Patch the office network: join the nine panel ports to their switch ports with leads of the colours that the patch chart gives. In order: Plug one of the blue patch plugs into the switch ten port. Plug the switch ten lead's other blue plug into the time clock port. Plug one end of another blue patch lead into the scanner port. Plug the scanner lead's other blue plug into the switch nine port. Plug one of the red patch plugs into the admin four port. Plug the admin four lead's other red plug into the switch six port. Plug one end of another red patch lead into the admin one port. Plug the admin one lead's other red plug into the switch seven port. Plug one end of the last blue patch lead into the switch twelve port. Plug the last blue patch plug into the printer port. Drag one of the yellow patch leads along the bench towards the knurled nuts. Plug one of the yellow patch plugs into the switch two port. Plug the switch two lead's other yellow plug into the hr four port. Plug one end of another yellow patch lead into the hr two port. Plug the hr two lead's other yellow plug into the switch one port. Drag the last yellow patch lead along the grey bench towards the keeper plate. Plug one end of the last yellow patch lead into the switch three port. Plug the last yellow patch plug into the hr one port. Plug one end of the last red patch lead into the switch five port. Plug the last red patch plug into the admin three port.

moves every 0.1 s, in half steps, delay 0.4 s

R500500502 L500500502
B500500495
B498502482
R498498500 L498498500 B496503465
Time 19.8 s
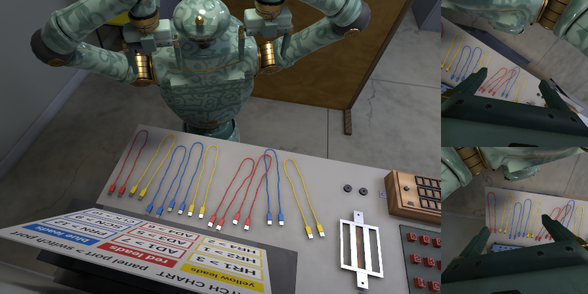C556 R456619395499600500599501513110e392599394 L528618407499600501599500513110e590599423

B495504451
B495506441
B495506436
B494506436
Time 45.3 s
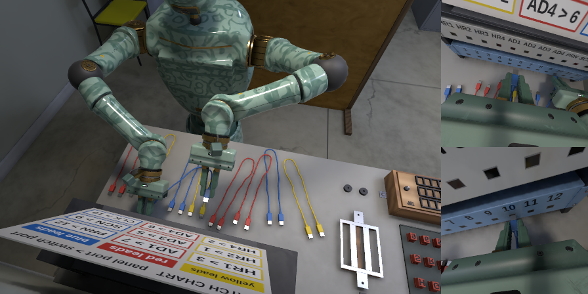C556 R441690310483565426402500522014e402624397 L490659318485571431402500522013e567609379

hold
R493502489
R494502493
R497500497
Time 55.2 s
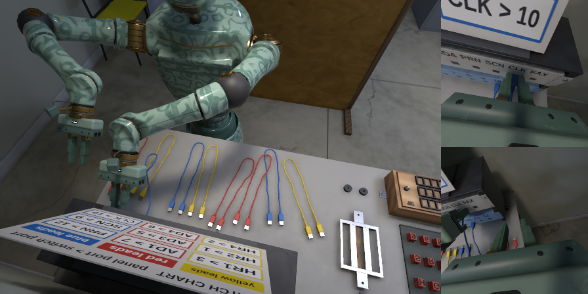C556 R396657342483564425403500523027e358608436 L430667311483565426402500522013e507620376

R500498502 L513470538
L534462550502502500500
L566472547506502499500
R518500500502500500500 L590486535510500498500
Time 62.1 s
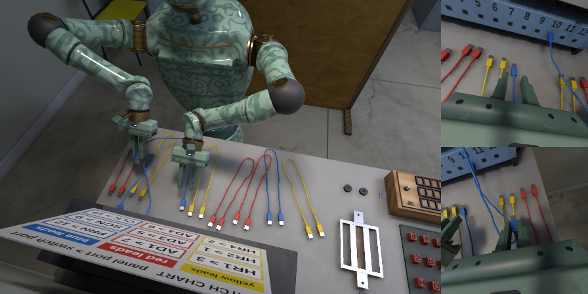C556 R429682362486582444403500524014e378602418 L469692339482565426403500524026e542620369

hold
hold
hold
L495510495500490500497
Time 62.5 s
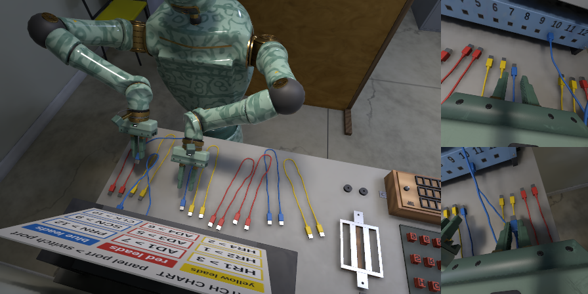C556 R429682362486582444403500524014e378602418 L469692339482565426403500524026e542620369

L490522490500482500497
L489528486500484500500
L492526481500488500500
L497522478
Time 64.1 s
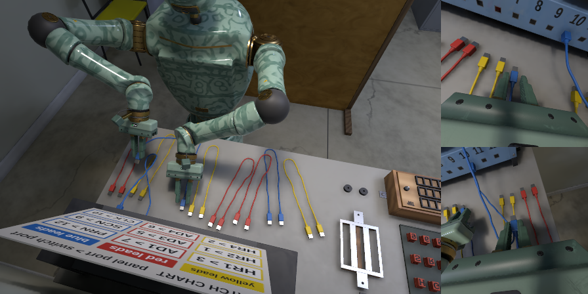C556 R429682363486582444403500524014e378602418 L466702331491564424401500512021e533628368

R500452500 L503458512
R497424497 L502420516
R491408488498500500500e495458542 L503400514
R476418466494500501500 L500394508
R458442440488498503500 L497394503
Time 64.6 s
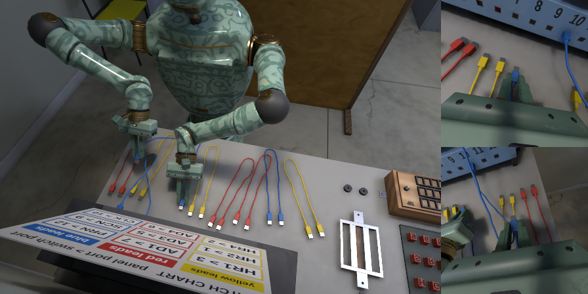C556 R429681362487582444403500524014e378601418 L466701331491564424401500512013e534627368

R445466420484498503500 L487398495500502498500
R440484413482500504500 L471404482500506498500
R446492422484500503500 L456440467500510500500
R455496436486500503500 L443496453498514500500e469522490
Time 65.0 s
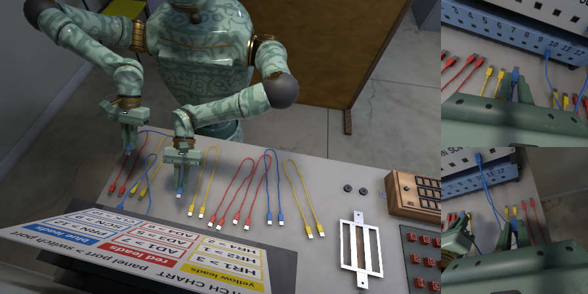C556 R427664359486581443403500524014e376594426 L467681334491564424401500512013e538614371

R470498457490498502500 L448548458498512500500
L470586478498508502500
R500498498498500500500 L490602492498504502500
R502498502 L498604492
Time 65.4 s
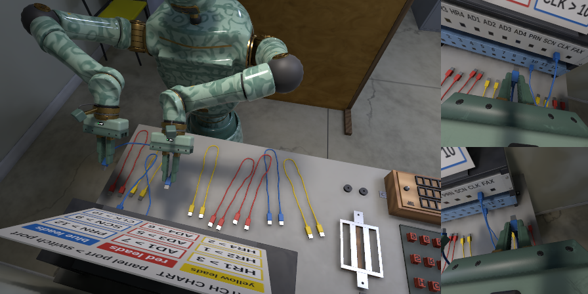C556 R414659341485574434403500523014e371600425 L461663330488565425401501516013e537606374

L497584476
L490546455
L490514455
L494502473
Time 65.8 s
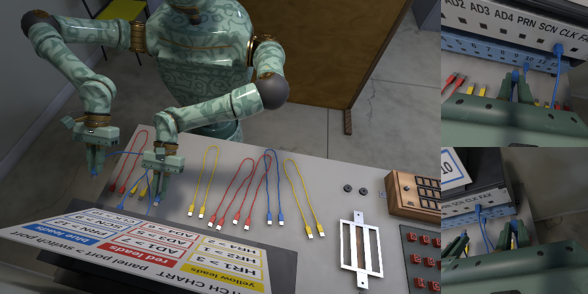C556 R410658335484571431403500522014e369603424 L453678324484564425402500522013e531618370

L497500488
hold
hold
hold
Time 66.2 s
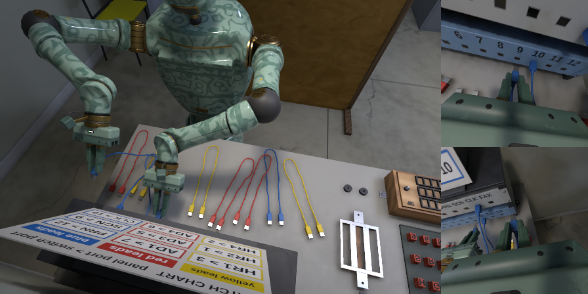C556 R410658335484571431403500523014e369603424 L451690316484565425402500522013e528627368

L500500492
L500500484
L498500482
L497498484
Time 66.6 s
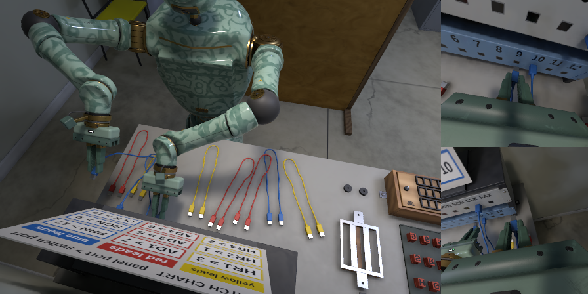C556 R410659335484571431403500522014e369603424 L451690314483564425402500522013e527628368

L497498484
L497498484
hold
hold
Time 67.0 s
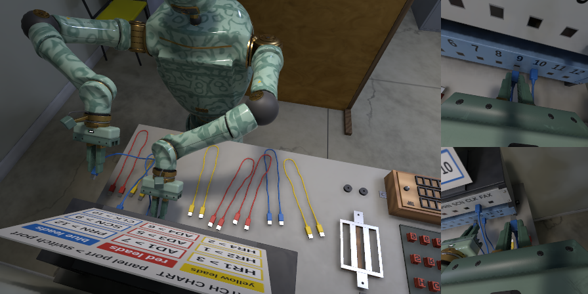C556 R410659335484571431403500522014e369603424 L451691311483565425402500522013e527629368

hold
L499498488
L498498482
L497498478
L497498478
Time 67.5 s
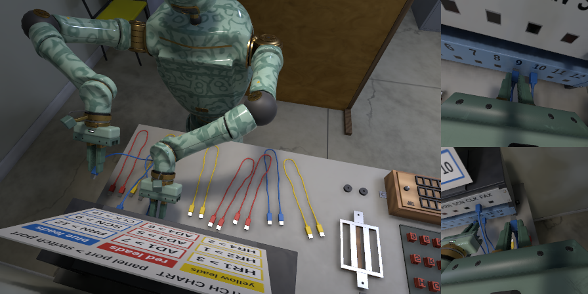C556 R410658336484571431403500522014e369603424 L450690309483565426402500522013e526630368

L498498482
hold
L499500488
L500500492
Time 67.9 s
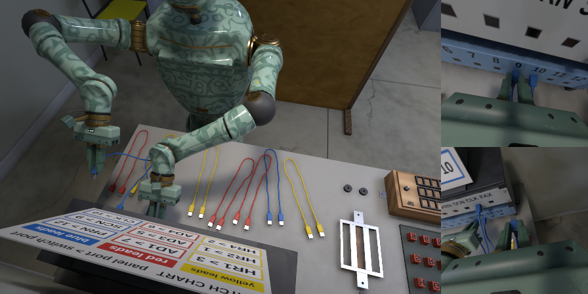C556 R411658336484571431403500522014e369603424 L450690308483566426402500522013e525630368

L501500494
L501498496
hold
hold
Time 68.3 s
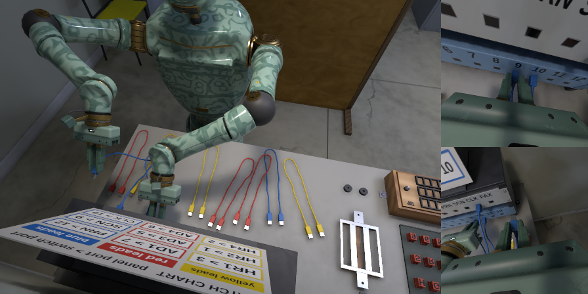C556 R410658336484571431403500522014e369603424 L450690308484565426402500522013e525630368

L499498486
L497498478
hold
hold
L498500484e494496501
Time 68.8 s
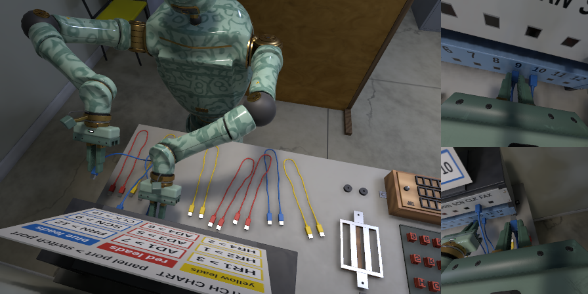C556 R410658336484571431403500523014e369603424 L450690308483565426402500522013e525630368

L500500492
L501500494
L501498496
L501498496
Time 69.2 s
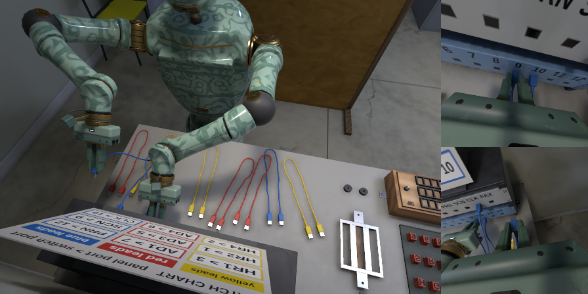C556 R411658336484571431403500522014e369603424 L450690308484566427402500522013e525631368

hold
hold
L500498500
L501498504498500500510
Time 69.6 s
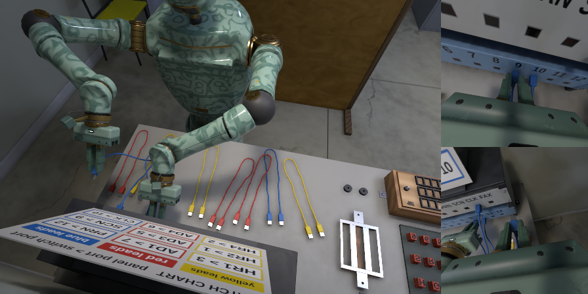C556 R410658335484571431403500523014e369603424 L450690308483565426402500522013e525629368

L501496504500500500507
hold
hold
L500500502
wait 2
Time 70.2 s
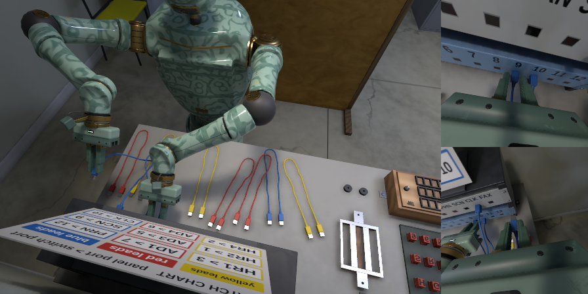C556 R410659335484571431403500522014e369603424 L450690308483565426402500522020e525629368

hold
L498498498498500500500
L497496497498500500479
hold
L500498500
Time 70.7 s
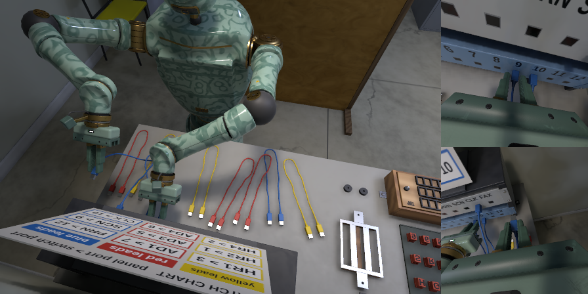C556 R410658335484571431403500522014e369603424 L450690308483565426402500522020e525629368

hold
hold
hold
L498498490
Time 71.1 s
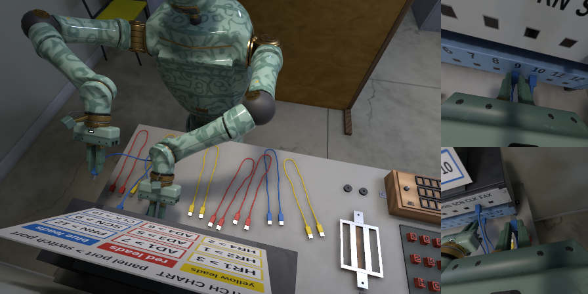C556 R410658335484571431403500522014e369603424 L449690308483564425402500522013e525629368

L497498484
L496498482
hold
L500498490
L502498498
L500498500
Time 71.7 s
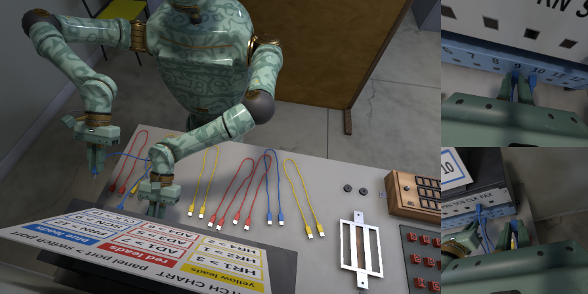C556 R411658336484571431403500522014e370603424 L449690308484565426402500522013e524630369

L501498504
hold
hold
hold
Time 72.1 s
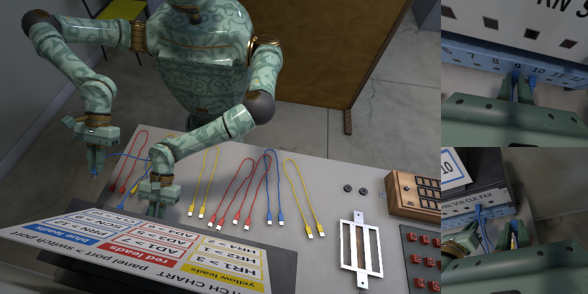C556 R410659335484571431403500522014e369603424 L449690308483565426402500522013e525629368

L501498504500500498513
hold
L500498502
hold
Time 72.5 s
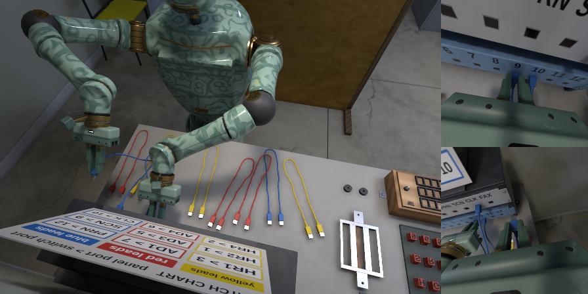C556 R410659335484571431403500523014e369603424 L449690308483564425402500522013e525629368

L503496516
L510488543
L513468561
L514448564
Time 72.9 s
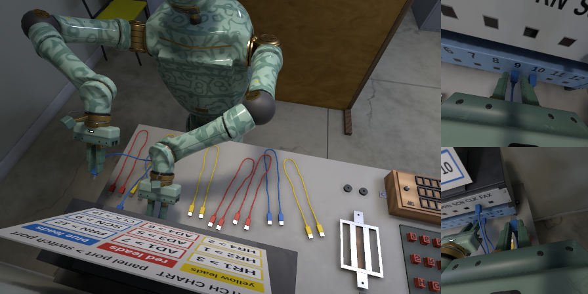C556 R410658335484571431403500522014e369603424 L449690308484564425402501522026e525629368

L512428555500500502500
L510414537
R514498497498500500500 L517410523e525436519
R536500486496500501500 L536414515
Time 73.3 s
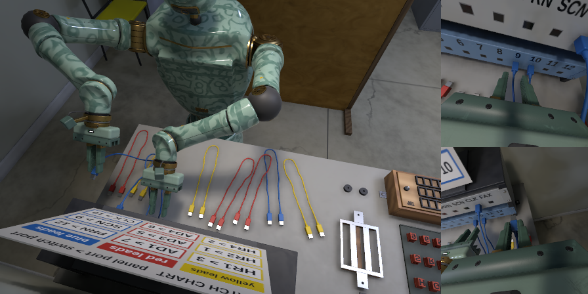C556 R410659335484571431403500522014e369603424 L452685317483564425403501522026e528625369

R560500476496500501500 L561432507
R577502469494500501500 L584462498
R584502465494500501500e575490452 L594480491
R586502464494500501500e580492456 L596488491
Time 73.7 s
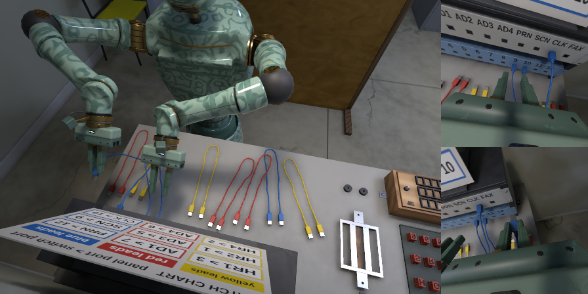C556 R412658335484570431403500523014e370603424 L455667325483564425403500522026e534613372

R582504461492500502500e576508454 L587492493
R576510454492500502500 L568494493
R554518455 L544498494
R520524461 L518498498
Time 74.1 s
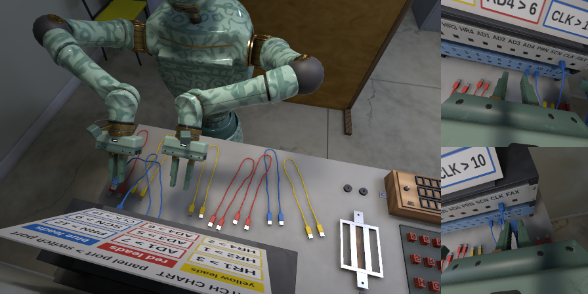C556 R429659327483568428403500523014e383601414 L473659324483564425403500522026e551607375

R500520471 L502498502
R494510483
R496504493
R498500498498500500500
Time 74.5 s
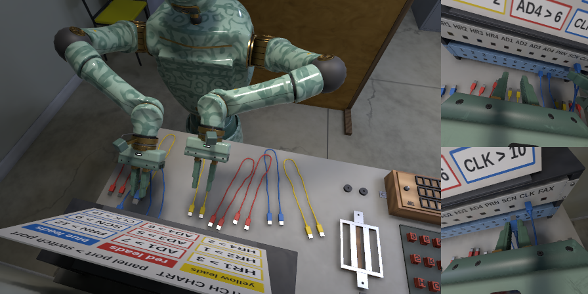C556 R443663318482565426403500523014e399605405 L486658322483564425403500522026e565609378

hold
hold
R500498502
R498498498
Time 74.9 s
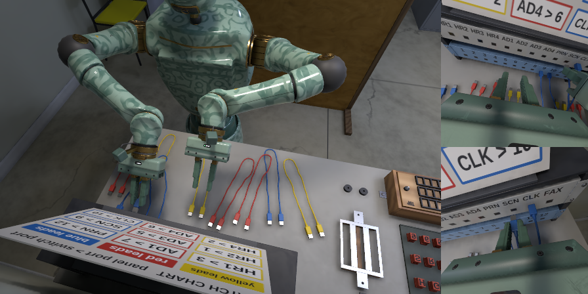C556 R443665314483565426403500523014e401608402 L486658322483564425402500522026e566609378

R492500490
R490500484
R494500481
R496498482
R496498482
